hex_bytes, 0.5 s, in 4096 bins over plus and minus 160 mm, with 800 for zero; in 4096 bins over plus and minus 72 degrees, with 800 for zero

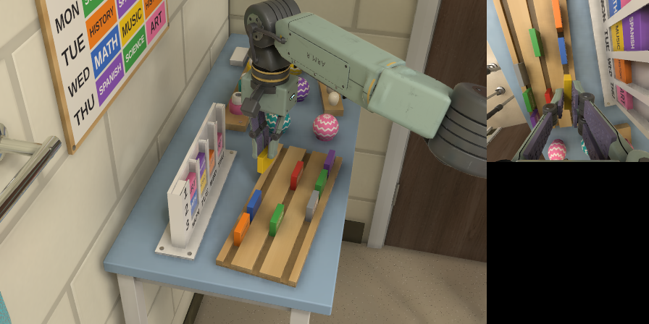R 51 646 854, 0 100 0, -88 0 47, 11. Base. Camera 757, 1 62 78, 100 -1 0

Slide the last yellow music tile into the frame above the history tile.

8468C85B47F57FEDDBFF8800800800
